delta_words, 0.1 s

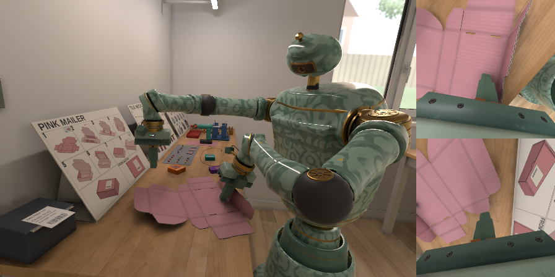R -172 270 700, 0 100 -1, -100 0 -6, 0. L 69 361 662, -37 91 18, 90 30 30, 0. Base. Camera 377, 1 24 97, 100 -5 0

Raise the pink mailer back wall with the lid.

R right 0 tipaway 0 L left 1 down 5 tipaway 0 B500500500
